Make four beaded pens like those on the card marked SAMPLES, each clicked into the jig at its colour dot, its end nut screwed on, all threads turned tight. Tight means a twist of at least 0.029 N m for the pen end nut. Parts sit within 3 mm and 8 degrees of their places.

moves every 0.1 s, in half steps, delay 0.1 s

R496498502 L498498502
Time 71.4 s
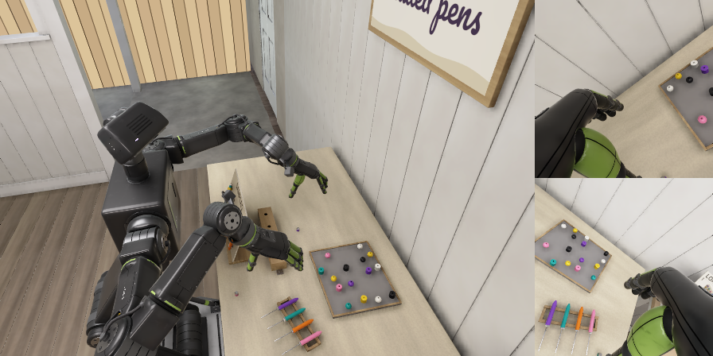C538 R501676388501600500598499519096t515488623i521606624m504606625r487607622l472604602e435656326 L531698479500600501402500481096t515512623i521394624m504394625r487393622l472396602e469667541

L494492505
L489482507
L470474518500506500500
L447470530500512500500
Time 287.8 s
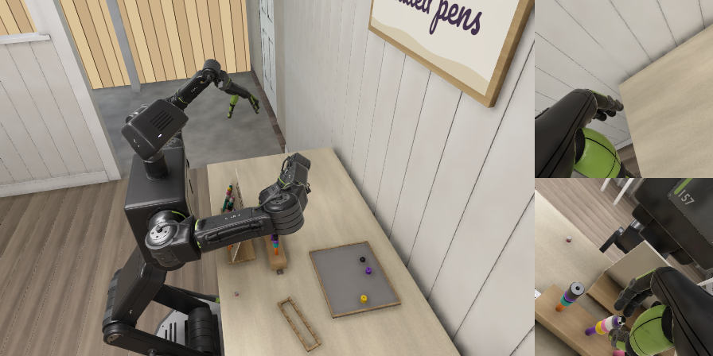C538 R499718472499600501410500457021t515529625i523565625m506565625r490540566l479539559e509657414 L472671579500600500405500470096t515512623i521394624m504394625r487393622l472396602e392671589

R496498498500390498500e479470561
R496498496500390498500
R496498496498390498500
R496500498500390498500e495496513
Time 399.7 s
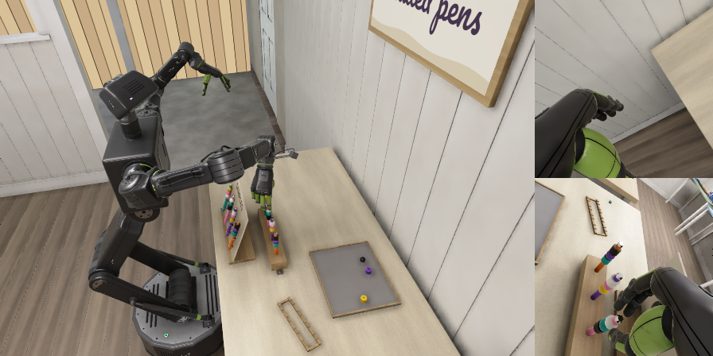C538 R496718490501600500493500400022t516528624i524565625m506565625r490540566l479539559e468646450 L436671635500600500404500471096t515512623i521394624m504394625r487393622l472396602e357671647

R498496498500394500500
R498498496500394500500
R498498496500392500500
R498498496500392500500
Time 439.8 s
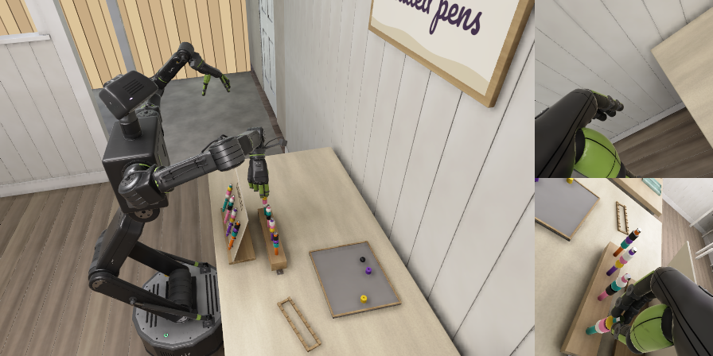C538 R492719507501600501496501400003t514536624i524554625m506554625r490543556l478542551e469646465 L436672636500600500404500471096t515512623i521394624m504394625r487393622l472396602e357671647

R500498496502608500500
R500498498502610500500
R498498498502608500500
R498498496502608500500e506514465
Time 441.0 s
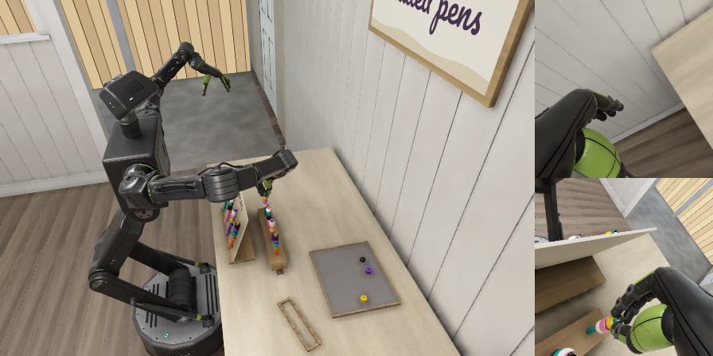C538 R493719506501600500439500580003t515536624i524554625m506554625r490543556l478542551e466651436 L436671635500600500404500471096t515512623i521394624m504394625r487393622l472396602e357671647

R496498496502610498500
R496498498504604498500
R496498498502580500500
R496498498500554500500e474436523
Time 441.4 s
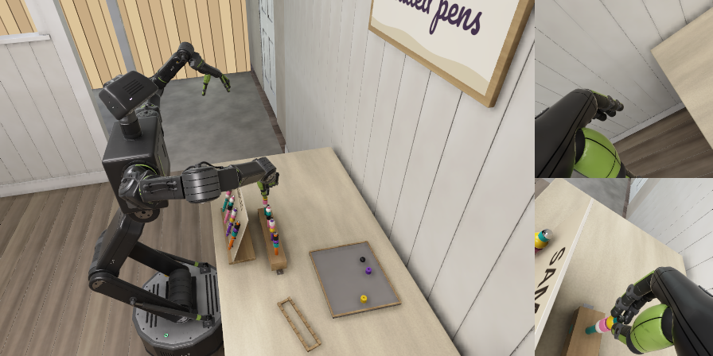C538 R493719506501600501514499599003t514537624i524554625m506554625r490543556l478542551e456641424 L436671635500600500404500471096t515512623i521394624m504394625r487393622l472396602e357671647

R498498498500542498500e482458516
R498498498500530498500e489480505
hold
R498496496
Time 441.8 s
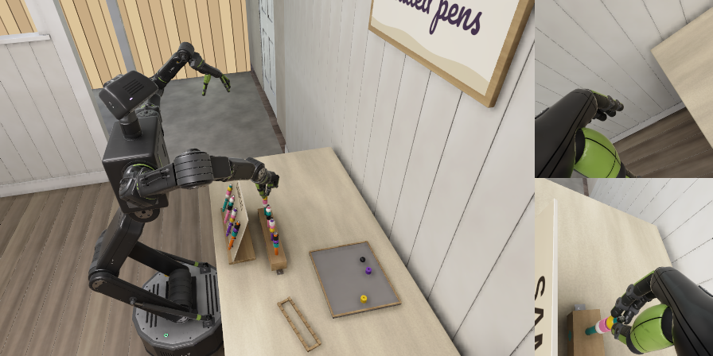C538 R493719506501600500540499592003t514537624i524554625m506554625r490543556l478542551e452632427 L436672636500600500404500471096t515512623i521394624m504394625r487393622l472396602e357671647

hold
hold
R498492498t501506499i499496499m500498499
R496490498502494500500t500501500i500499500m500499500
R496490500500470500500t500499500i500501500m500501500
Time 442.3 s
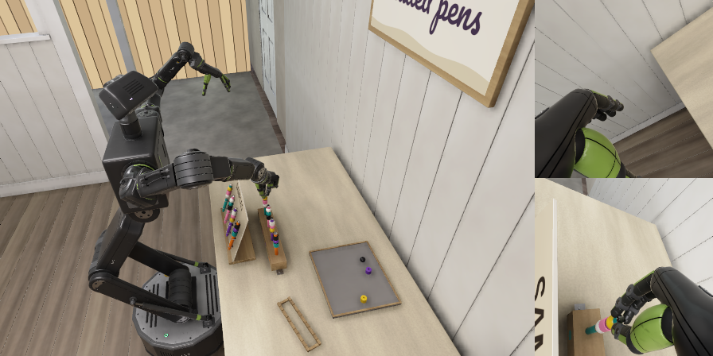C538 R492719506501600500540499592003t514536624i524555625m506555625r490543556l478542551e452632427 L436671636500600500404500471096t515512623i521394624m504394625r487393622l472396602e357671647

R500494496500442500500t500497500i500503500m500504500
R501498494500420500500t500494500i501509500m500508500r500500501l500500501
R501500494500406500500t501492499i500510499m500511499r500499504l500499504
R500498498500398500500t501495500m500507500r500497505l500499503
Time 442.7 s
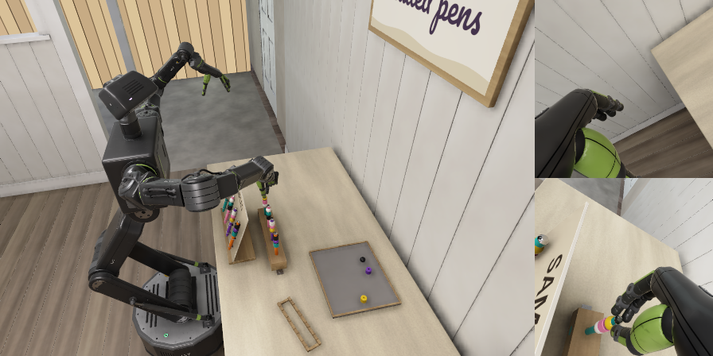C538 R492718506501600500503500600011t514533625i524559626m506558625r490543556l478542551e457647421 L436671635500600500404500471096t515512623i521394624m504394625r487393622l472396602e357671647

R498498502500394502500t501498500i499503500r500498506l501498505
R498500502500392502500i499500500r500499503l500500503
R498500500500390500500m501499500r500500502l500500503
R498500500500390500500i500499500r500500502l500500502e534508601
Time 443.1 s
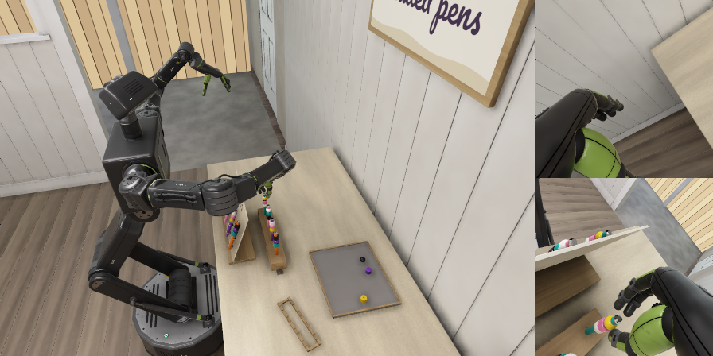C538 R493717506501600501432500573023t515528624i524566625m506566625r490540562l478540556e467658433 L436671636500600500404500471096t515512623i521394624m504394625r487393622l472396602e357671647

R498500500498390498500
R498498498498390498500r500500502
R496500498498390498500r500500502l501500501
R498500498498390498500r500500502e501478576
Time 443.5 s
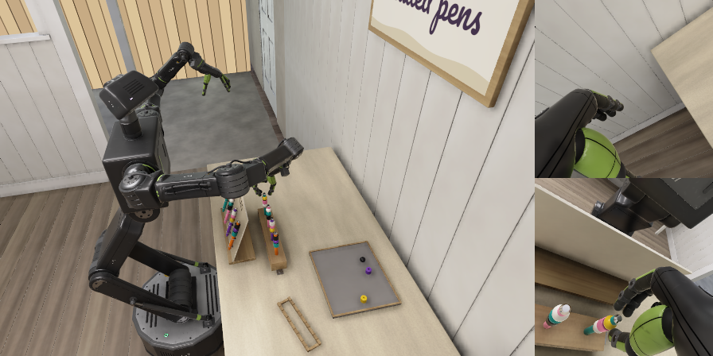C538 R493718507500600502400500500022t515528625i524565625m507565625r490540564l478540558e472660452 L436672636500600500404500471096t515512623i521394624m504394625r487393622l472396602e357671647

R498498498496390496500
R498496498496392496500l500499501
R498498498498392498500e489462531
R500498498500390498500e484448520
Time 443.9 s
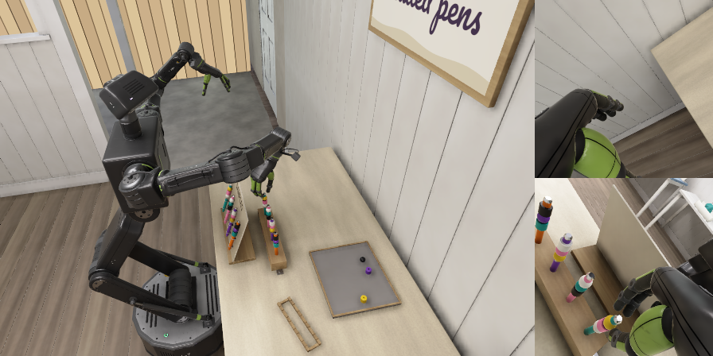C538 R492718507500600501431501427022t515528625i524565625m507565625r490540566l479540559e472656464 L436672636500600500404500471096t515512623i521394624m504394625r487393622l472396602e357671647

R498498496500390498500
R496498496498392500500
R498498498498392500500
R500498498500392500500e487470459
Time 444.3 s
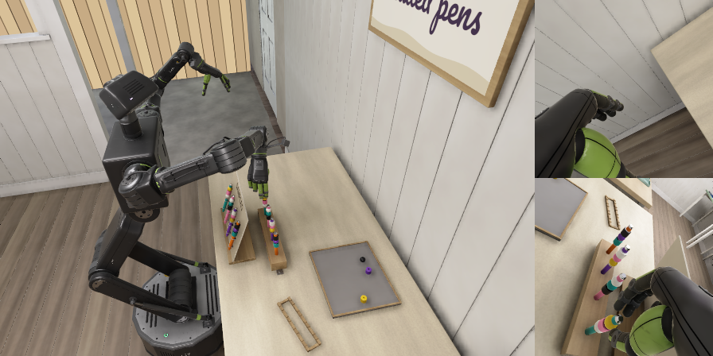C538 R492718507501600500507500400022t515528625i524565625m507565625r490540566l478539560e469647464 L436671636500600500404500471096t515512623i521394624m504394625r487393622l472396602e357671647

R498498496500392500500
R496498496500392500500
R498498496500394500500e488504413
R500498496500394500500
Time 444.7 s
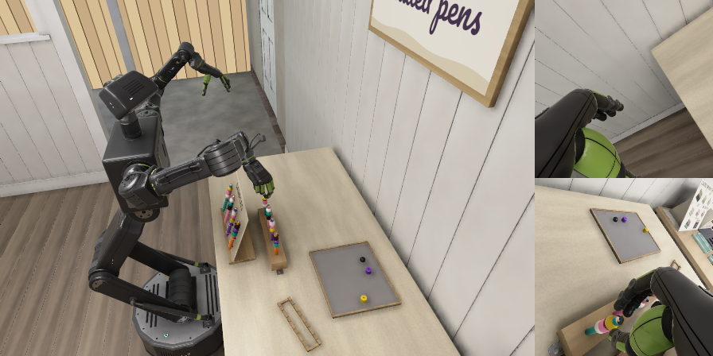C538 R492718507501600500578499437022t515528625i524565625m507565625r490540566l478539560e466642452 L436671636500600500404500471096t515512623i521394624m504394625r487393622l472396602e357671647

R500498496500394500500
R497498494500392500500
R497498494502392500500e458522400
R500498496502404500500
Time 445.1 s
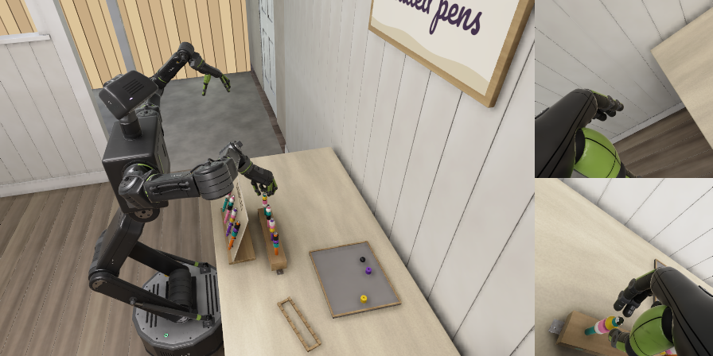C538 R492718506501600500599499513022t515528625i524565625m507565625r490540566l478539560e462646430 L436671635500600500404500471096t515512623i521394624m504394625r487393622l472396602e357671647

R500498496502416502500
R502498496500424502500
R504498496502430500500
R504498498502436500500
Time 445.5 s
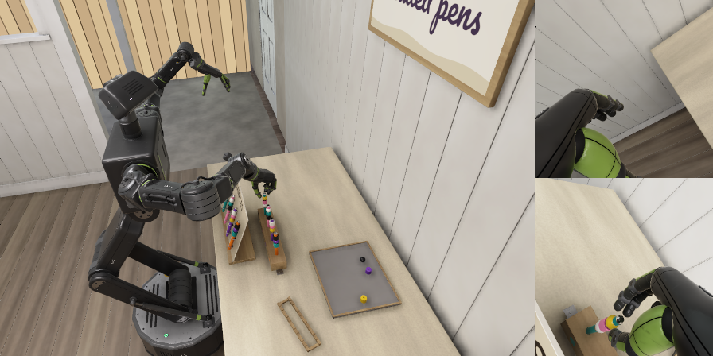C538 R492718506501600500570499571022t515528625i524565625m507565625r490540566l478539560e455649417 L436671635500600500404500471096t515512623i521394624m504394625r487393622l472396602e357671647

R502498498502456500500
R500498498502480500500
hold
hold
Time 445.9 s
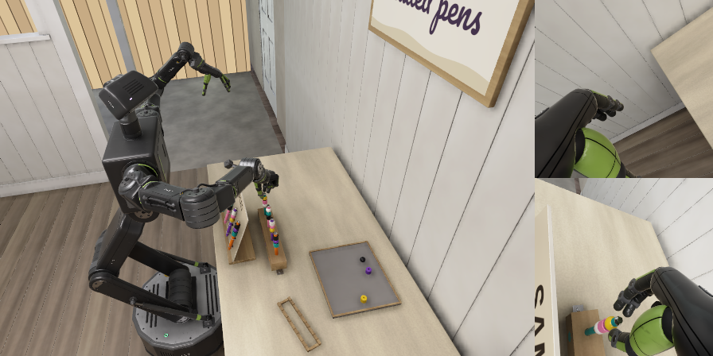C538 R492718506501600501543498590022t515528625i524565625m507565625r490540566l478539560e455653415 L436671635500600500404500471096t515512623i521394624m504394625r487393622l472396602e357671647

Rt500503500i500498500m500498500
Rt500506500i500495500m500495500
hold
Rt500505500i500495500m500495500
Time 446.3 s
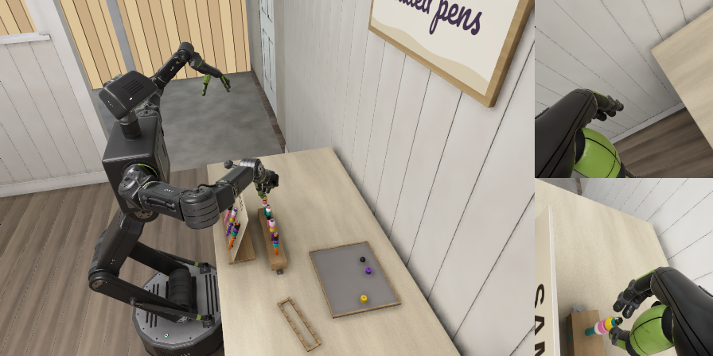C538 R492718506501600501543498590015t515532625i524562625m507562625r490540566l478539560e455653415 L436671635500600500404500471096t515512623i521394624m504394625r487393622l472396602e357671647

Rt500505500i500495500m500495500
Rt500505500i500495500m500495500
Rt500503500i500495500m500495500
Rt500500499i500496500m499500500
